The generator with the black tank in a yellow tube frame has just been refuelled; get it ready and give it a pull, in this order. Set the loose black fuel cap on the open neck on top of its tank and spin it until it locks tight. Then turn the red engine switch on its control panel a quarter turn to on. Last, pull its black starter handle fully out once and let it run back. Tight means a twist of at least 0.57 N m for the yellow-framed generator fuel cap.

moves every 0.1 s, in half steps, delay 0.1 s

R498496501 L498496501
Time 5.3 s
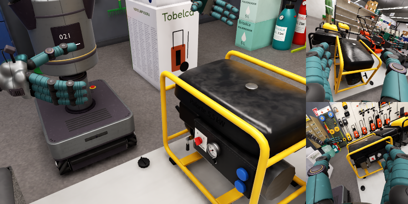C532 R428592456594508534529535411202t500381732i537616735m500616735r463616735e305490469 L583591619511507401405472487201t500620732i537383734m500383734r463383734e512491697

Li500497499r500497499
Li500483493r500483493
R497498500 Li500472487r500472487
Li500464478r500464478
Li500474482r500474482
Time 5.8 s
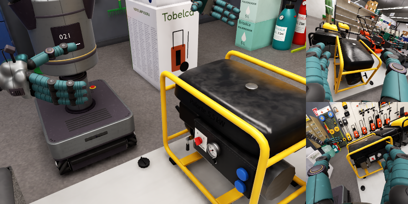C532 R428592456594508534529535411202t500381732i537616735m500616735r463616735e305490469 L583591619511507401405472487201t500620732i537360725m500383734r463360725e512491697

Li500481485r500481485
hold
hold
L493498498500500503500t500499500m500501500
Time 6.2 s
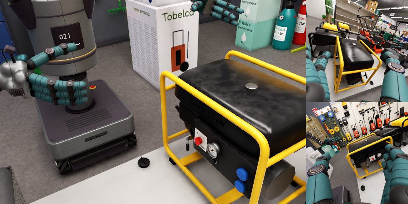C532 R428592456594508534529535411202t500381732i537616735m500616735r463616735e305490469 L583591619512507401405472487201t500620732i537337707m500383734r463337707e512491697

L475514492503498516500t500494500m500506500
L456534485507496530500t500489500m500512500
L438550479509494542500t500489500m500512500
L431556474511492548500t500491500m500511500
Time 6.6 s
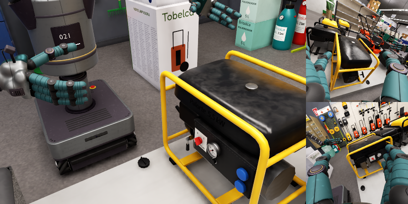C532 R428592456594508534529535411202t500381732i537616735m500616735r463616735e305490469 L577596617512512401411458484189t500611732i537336706m500393735r463336706e512488696

L427560472512492552500t500493500m500511500
L426560471514494554500t500494500m500511500
L424562472515494552500t500494499m500511499
L429560471515492550500t500493499m500511500
